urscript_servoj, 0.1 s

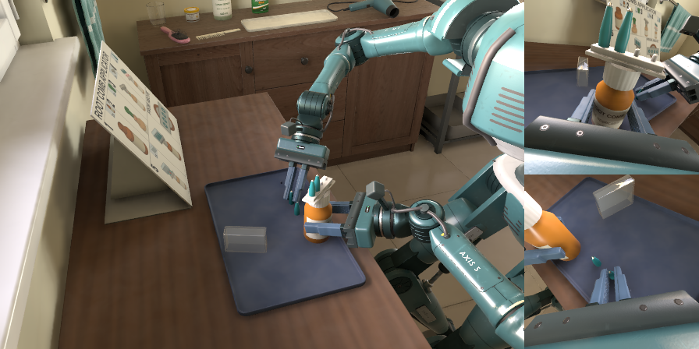R joints 57 52 -76 113 -114 44 1, 466 -96 23, 35 57 -74, 85 -52 1, 11. L joints 31 38 -75 124 -28 -50 -108, 438 14 50, 84 -48 -25, -50 -87 0, 52. Torso joints 320. Base. Camera 608 638 637, -9 -80 -59, -99 14 -4
servoj([0.9930, 0.9104, -1.3312, 1.9743, -1.9937, 0.7651, 0.0156]) # right
rq_move(230) # right
servoj([0.5377, 0.6621, -1.3006, 2.1595, -0.4941, -0.8798, -1.8791]) # left
rq_move(134) # left
set_torso([0.320])
set_base([0.000, 0.000, 0.0000])

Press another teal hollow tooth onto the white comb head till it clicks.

servoj([1.0133, 0.9137, -1.3188, 1.9913, -1.9770, 0.7913, 0.0254]) # right
rq_move(255) # right
servoj([0.5383, 0.6614, -1.3037, 2.1532, -0.4849, -0.8819, -1.8811]) # left
rq_move(146) # left
